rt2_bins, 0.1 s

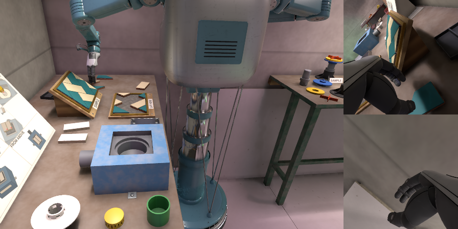R 369 -310 212, 0 0 -100, 100 -1 0, 32, tips 15 23 124, 24 70 125, 7 70 126. L 255 530 65, -1 -1 -100, 100 9 -1, 44, tips 15 -18 124, 23 -77 126, 7 -76 125. Base. Camera -956 294 490, 87 -14 -47, -14 -99 5

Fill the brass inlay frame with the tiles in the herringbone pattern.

0 128 128 128 128 128 128 171 128 128 128 128 128 128 128 128 128 130 131 127 129 127 123 138 128 128 128 128 128 128 128 128 128 128 128 128
